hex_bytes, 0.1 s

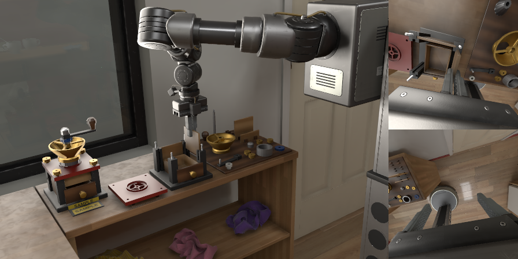R 532 306 1768, 0 100 0, 85 0 52, 110. L -36 525 1396, 0 100 0, 85 0 52, 5. Base. Camera 674, -2 35 94, 100 5 0

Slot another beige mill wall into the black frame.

8008008008008008000008007FA8AE800800800FFF800800800
